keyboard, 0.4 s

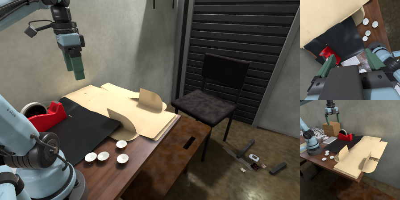R -255 192 528, 0 100 0, 60 0 -80, 94. Camera 492, 0 50 87, 100 0 0

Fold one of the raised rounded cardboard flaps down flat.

> d19 f26 w10 k2 q3 j2 x40
